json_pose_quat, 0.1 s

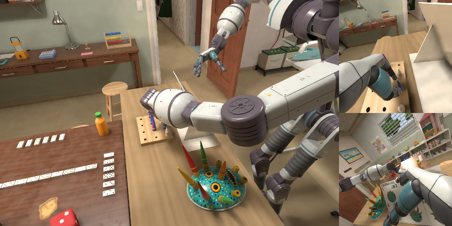R 382 -283 1076, -1 91 -42, 100 2 1, 119, tips 21 -14 152, 30 130 154, 6 130 154. L 677 -211 847, -32 -1 -95, -34 94 10, 14, tips 21 -34 153, 23 -82 154, 9 -54 93. Base. Camera 763 661 1541, -12 -79 -60, -98 18 -4
{"right": {"position": [0.382, -0.283, 1.076], "rotation": [0.382, -0.590, -0.603, -0.378], "gripper": 0.119, "thumb": [0.021, -0.014, 0.152], "index": [0.030, 0.130, 0.154], "middle": [0.006, 0.130, 0.154]}, "left": {"position": [0.677, -0.211, 0.847], "rotation": [0.162, 0.178, -0.970, -0.023], "gripper": 0.014, "thumb": [0.021, -0.034, 0.153], "index": [0.023, -0.082, 0.154], "middle": [0.009, -0.054, 0.093]}, "base": [0.000, 0.000, 0.000]}

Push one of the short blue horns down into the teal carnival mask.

{"right": {"thumb": [0.021, -0.013, 0.152], "middle": [0.006, 0.130, 0.155]}, "left": {"position": [0.670, -0.211, 0.833], "gripper": 0.007, "thumb": [0.021, -0.040, 0.154], "index": [0.023, -0.079, 0.155], "middle": [0.008, -0.054, 0.093]}}
